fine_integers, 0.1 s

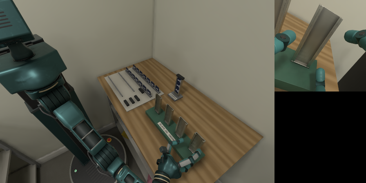R 609 273 969, 28 96 0, 96 -28 0, 86, tips 0 -52 153, 44 26 152, -45 26 153. Base. Camera 616 -28 1551, -52 51 -69, 73 68 -5
60859,27337,96851,-14166,-10626,-14063,8629,0,-5161,15254,4423,2554,15245,-4473,2582,15257,0,0,0

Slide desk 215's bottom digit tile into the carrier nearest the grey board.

60870,27342,98507,-14162,-10628,-14071,8684,0,-5121,15255,4454,2578,15247,-4527,2636,15281,13,-2,0
